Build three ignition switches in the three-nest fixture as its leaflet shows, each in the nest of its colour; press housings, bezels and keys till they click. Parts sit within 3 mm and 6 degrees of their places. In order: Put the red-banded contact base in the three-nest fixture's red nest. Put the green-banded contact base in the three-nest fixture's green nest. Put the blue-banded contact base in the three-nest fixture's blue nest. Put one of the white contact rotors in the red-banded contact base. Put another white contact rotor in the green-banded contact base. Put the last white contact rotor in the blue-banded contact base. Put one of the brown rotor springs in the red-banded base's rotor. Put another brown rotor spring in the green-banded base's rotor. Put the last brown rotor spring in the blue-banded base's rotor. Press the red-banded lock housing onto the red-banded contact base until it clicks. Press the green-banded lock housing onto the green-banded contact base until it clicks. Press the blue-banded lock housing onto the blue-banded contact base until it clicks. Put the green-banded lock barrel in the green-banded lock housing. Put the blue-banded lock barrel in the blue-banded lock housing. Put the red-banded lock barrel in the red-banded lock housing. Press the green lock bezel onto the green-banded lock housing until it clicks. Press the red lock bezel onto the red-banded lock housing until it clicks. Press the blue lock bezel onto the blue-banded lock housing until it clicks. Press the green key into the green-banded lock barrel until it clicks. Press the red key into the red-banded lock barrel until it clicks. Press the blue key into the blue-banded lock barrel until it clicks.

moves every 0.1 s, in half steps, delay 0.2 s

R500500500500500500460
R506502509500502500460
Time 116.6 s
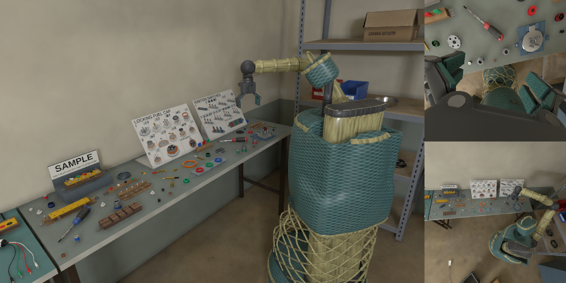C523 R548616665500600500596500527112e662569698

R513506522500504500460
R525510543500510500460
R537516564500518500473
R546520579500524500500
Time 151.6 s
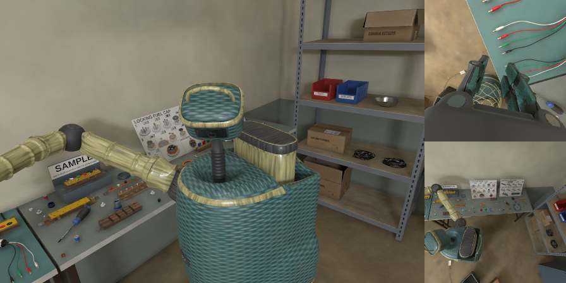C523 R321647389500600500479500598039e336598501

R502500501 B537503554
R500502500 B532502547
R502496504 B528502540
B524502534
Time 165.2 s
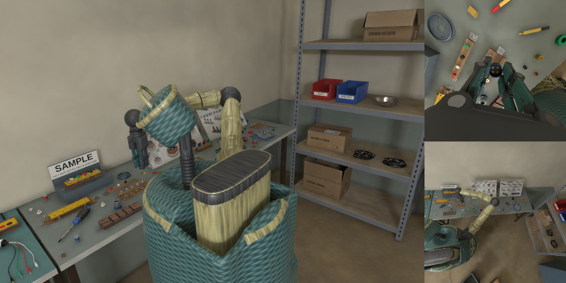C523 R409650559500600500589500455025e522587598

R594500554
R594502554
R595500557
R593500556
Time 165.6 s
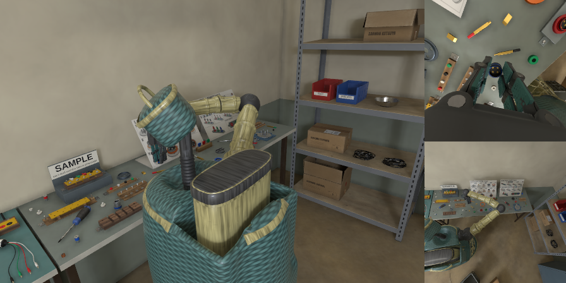C523 R427650569499600500589500455025e540596598

R591500555
R593500556
R593500556
R594502554
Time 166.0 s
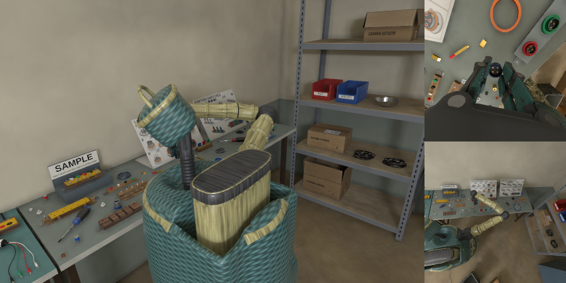C523 R447649582499600500589500455025e562611595

R594504554
R594506554
R593510556
R593512556
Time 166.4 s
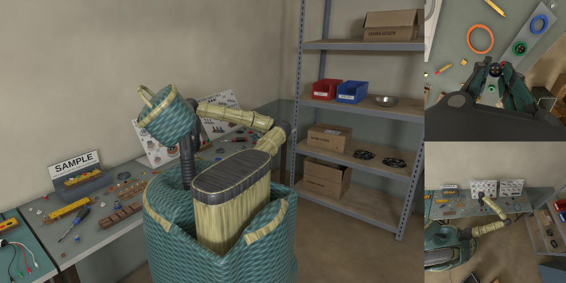C523 R468650594499600500589500455025e580629589

R578514545
R550512530e527538480
R529510519
R522510514501500498500
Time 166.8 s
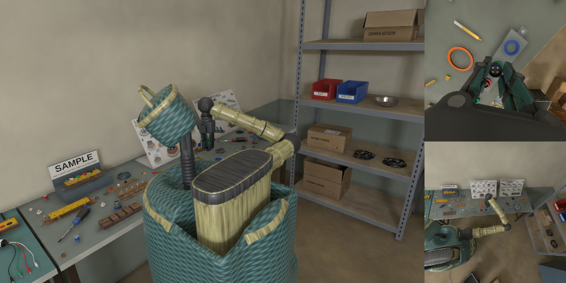C523 R486653605499600499589500455025e591646582

R523508512
R525506513
R527510517
R536524522e530502473
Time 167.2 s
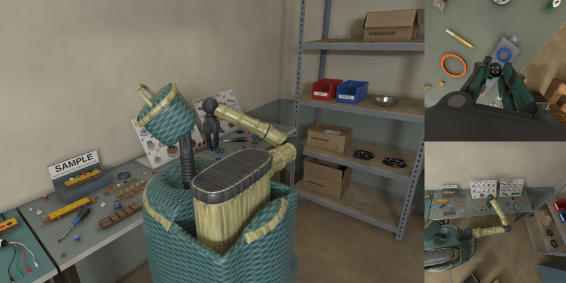C523 R492655608500600500589500455025e594652579

R544540525e537504463
R542546524
R534546518
R514532505
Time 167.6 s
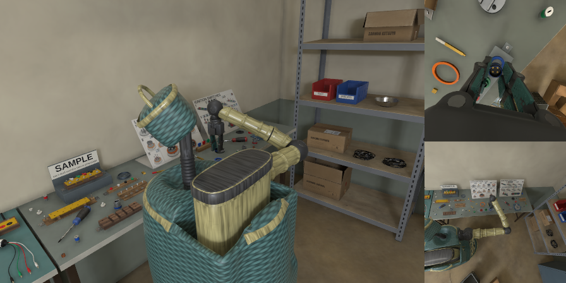C523 R500662613500600499589499455025e600654573

R500518500
R497510498
hold
hold
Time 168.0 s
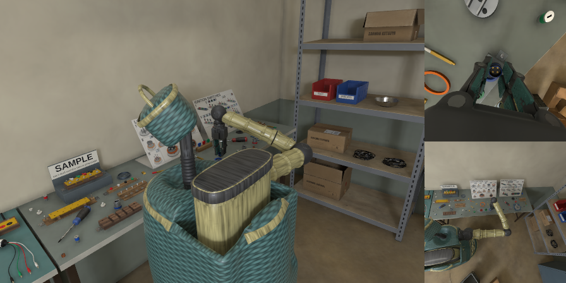C523 R502667614500600500589500455025e602656570

hold
hold
hold
hold
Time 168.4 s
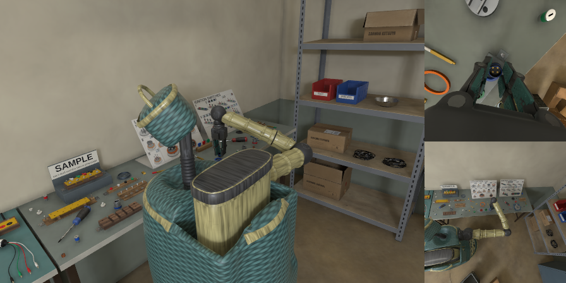C523 R501667614500600500589500455025e602656570

R496500495
R493500490
R493500490
R493500490
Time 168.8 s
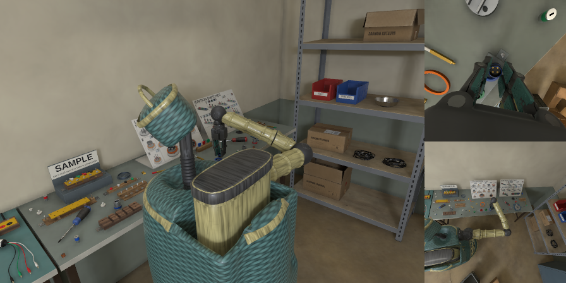C523 R501667614500600500589500455025e603656570

R493502490
R493502492
R493502492
R494502491
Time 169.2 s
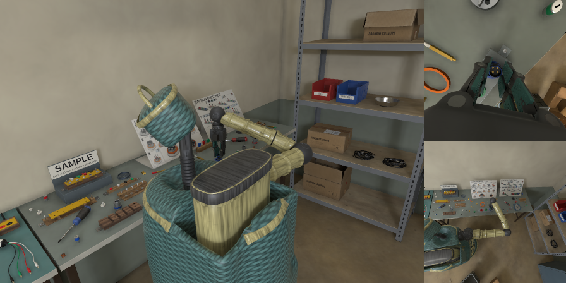C523 R500668612500600500589500455025e602656571

R494502491
R493504492
R495506494
R498508496
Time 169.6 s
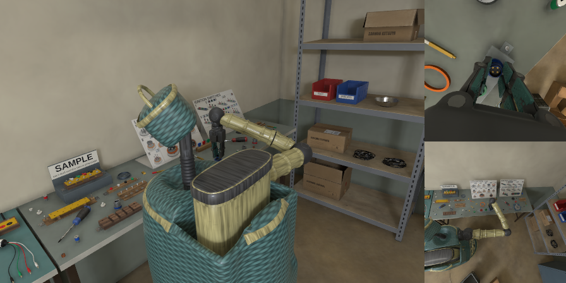C523 R498669610500600500589500455025e602656571

R498508499
R498510499
R498510499
R500508500
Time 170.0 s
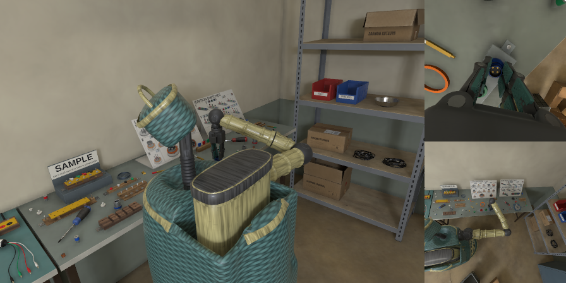C523 R498671610500600500589500455025e602656570

hold
hold
R500502500500500500513
hold
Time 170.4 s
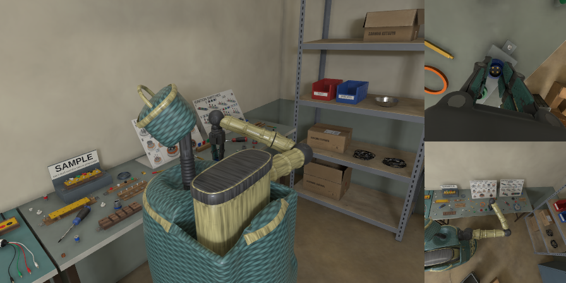C523 R498672610500600500589500455025e603656570

hold
hold
hold
hold
R500480497
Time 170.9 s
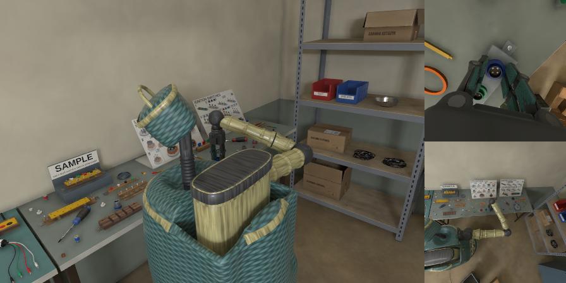C523 R498672610500600500589500455038e603656570

R495462496
R473448483
R449444468
R428454457
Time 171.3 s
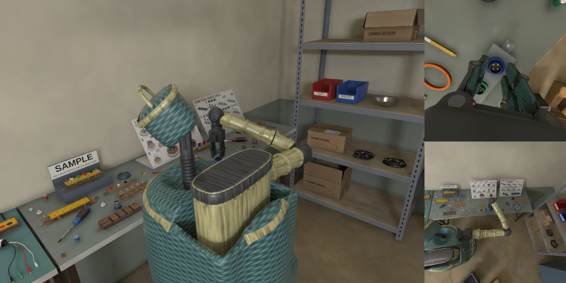C523 R496665608500600500589500455038e600654573

R413468446
R407480441
R407486441
R407492444
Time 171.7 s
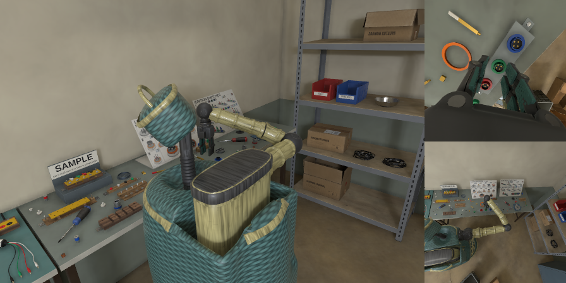C523 R478658597500600500589500455038e589643584

R405496443
R404498442
R407500441e415450542
R407500441
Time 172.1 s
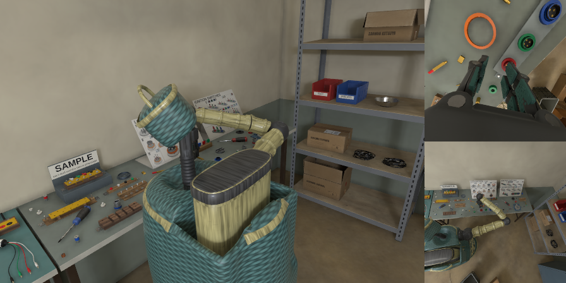C523 R460656586501600501589500455038e577632591

R404502442
R404500442
R404500442
R405500443
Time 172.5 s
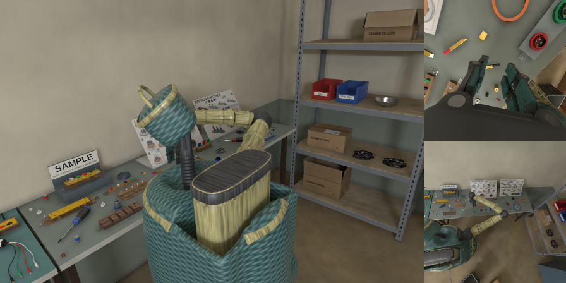C523 R437656572501600501589500455038e550617602

R405500443e391458517
R404502442e386466513
R404502442
R405500443
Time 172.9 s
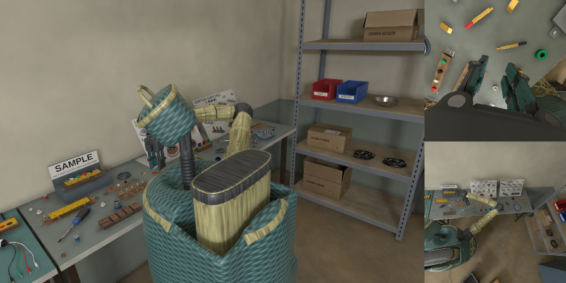C523 R416656559501600501589500455038e525607605

R405500443
R404500442499500502500
R403502443e386480486
R404502444e391484482
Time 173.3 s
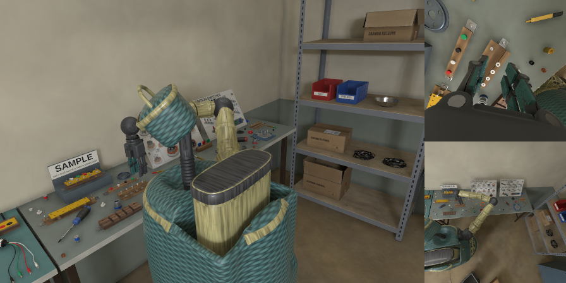C523 R398656548501600500589500455038e506600604

R405502443e392484475
R405500443e393486471
R404500442e396488466
R403500443e397490461
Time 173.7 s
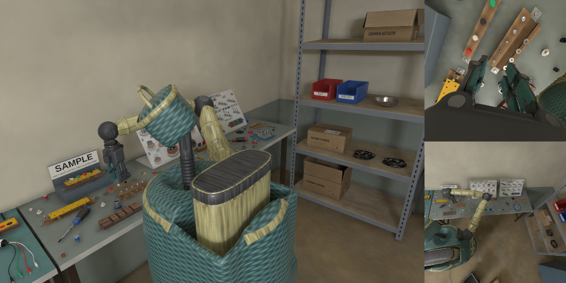C523 R374656534501600500589499455038e475594597

R404500444
R404500444
R405502443
R404502444
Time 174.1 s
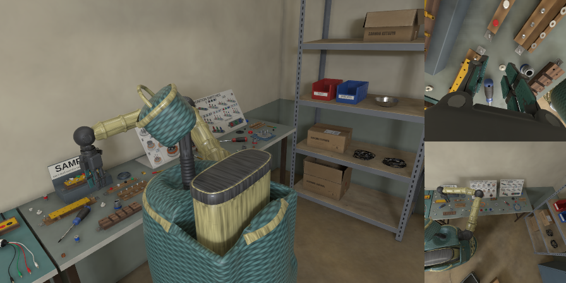C523 R356656523501600500589499455038e458592590

R402500448
R400500451
R398502453
R395502460
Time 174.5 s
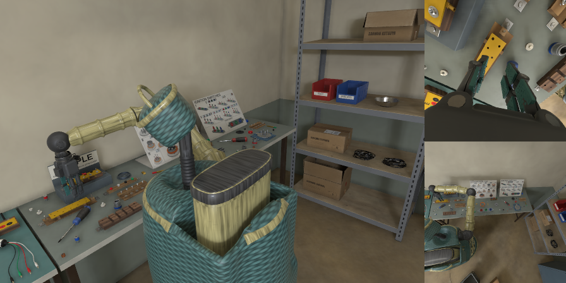C523 R335656510501600500589499455038e437592578

R396500473
R396502500
R404506526
R422522542
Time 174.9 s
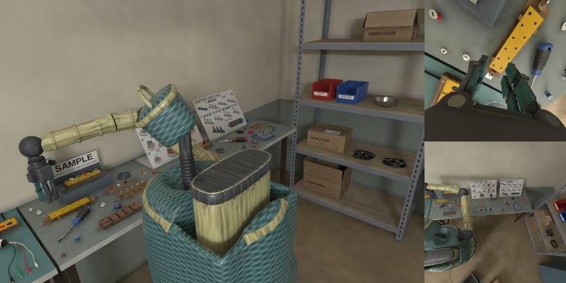C523 R310656503501600500589499455038e415596559

R444538546
R469542532
R487538518
R497530508
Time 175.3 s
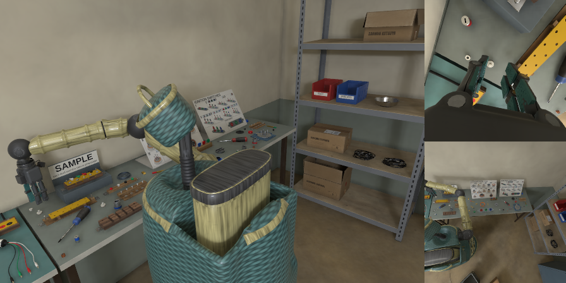C523 R297662510501600499589498455038e408602555

R499518504
R499508502502500501500
R500502500
hold
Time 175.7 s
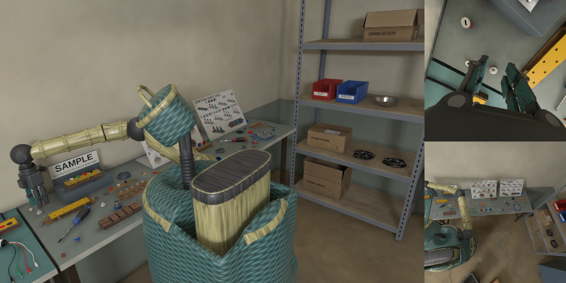C523 R296668511500600500589500455038e407605555

hold
R499508502500500500486
R500518500
R500524500
R500524500
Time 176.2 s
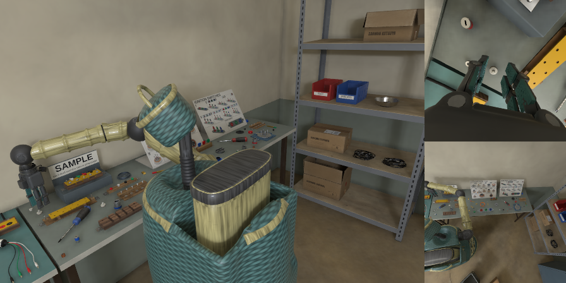C523 R296668512500600500589500455035e407606555

R500518500
R500512500
R500506500
hold
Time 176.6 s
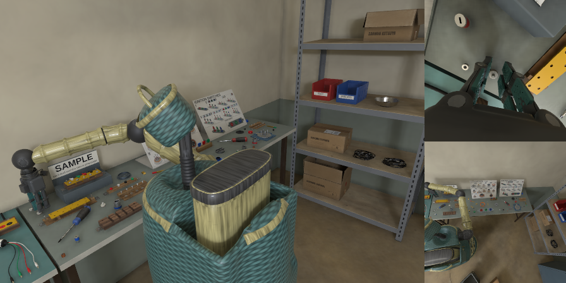C523 R296673512500600500589500455024e407608556

hold
hold
R500500500500500500482
hold
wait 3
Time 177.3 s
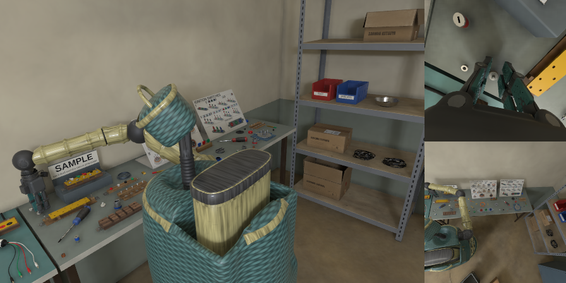C523 R296674512500600500589500455024e407608556

hold
hold
hold
R500498500500500500497
hold
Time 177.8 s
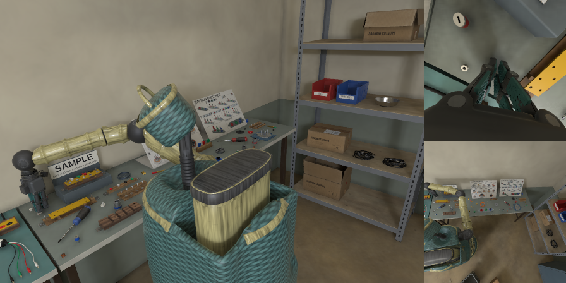C523 R296674512500600500589500455007e407608556

hold
hold
R500482500
R501460498
R508436493
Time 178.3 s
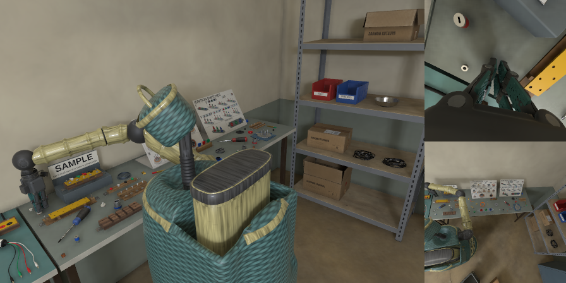C523 R296674512500600500589500455007e407608556

R516422485
R537426467
R558446451
R583472462
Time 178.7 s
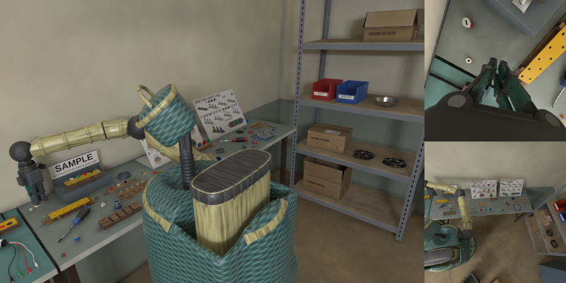C523 R298661510500600500589500455007e409602555

R599492486
R605500513
R605500530
R602500537
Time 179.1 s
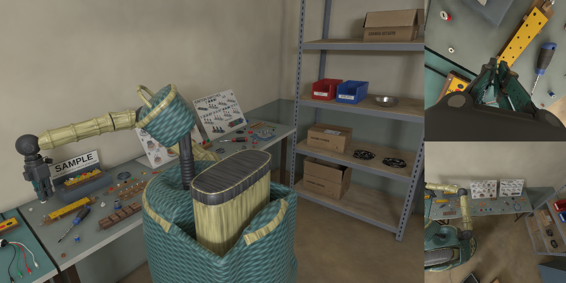C523 R318654503499600501589501455007e423592566

R601500545e583500566
R600502549
R596502551
R595500553
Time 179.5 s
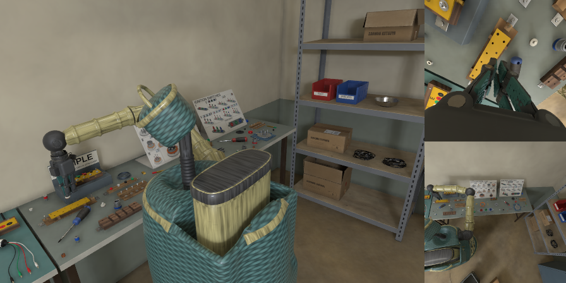C523 R340654512499600501589501455007e442591581

R597500554
R597500554
R595500553
R595502553e602516540
